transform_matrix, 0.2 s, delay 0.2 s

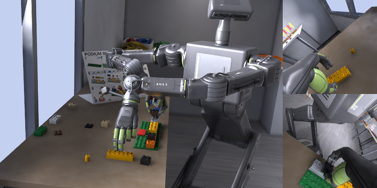R 239 -191 819, -1 0 -100, -50 86 1, 26, tips 15 27 124, 24 68 125, 6 68 125, -10 42 56, -22 42 51. L 580 -113 796, 0 0 -100, -89 -45 0, 46, tips 15 -16 124, 24 -77 125, 7 -77 126, -10 -40 66, -22 -39 59. Base. Camera 1439 547 1293, -79 -54 -27, -58 81 6
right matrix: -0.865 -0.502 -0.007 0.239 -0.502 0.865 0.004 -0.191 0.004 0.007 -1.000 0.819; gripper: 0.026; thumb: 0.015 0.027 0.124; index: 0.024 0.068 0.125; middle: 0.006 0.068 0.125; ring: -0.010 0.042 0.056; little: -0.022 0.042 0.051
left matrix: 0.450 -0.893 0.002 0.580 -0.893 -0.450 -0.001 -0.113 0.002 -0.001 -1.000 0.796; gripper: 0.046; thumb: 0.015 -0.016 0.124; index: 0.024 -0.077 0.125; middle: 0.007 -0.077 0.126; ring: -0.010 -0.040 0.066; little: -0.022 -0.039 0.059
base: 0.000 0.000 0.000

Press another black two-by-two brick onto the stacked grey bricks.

right matrix: -0.868 -0.496 -0.007 0.239 -0.496 0.868 0.002 -0.191 0.005 0.005 -1.000 0.817; gripper: 0.011; thumb: 0.017 0.045 0.118; index: 0.023 0.058 0.122; middle: 0.006 0.058 0.122; ring: -0.011 0.042 0.056
left matrix: 0.450 -0.893 0.002 0.581 -0.893 -0.450 -0.001 -0.113 0.002 -0.001 -1.000 0.796; thumb: 0.015 -0.017 0.124; index: 0.024 -0.076 0.125; middle: 0.007 -0.077 0.125; ring: -0.010 -0.040 0.065; little: -0.021 -0.039 0.059
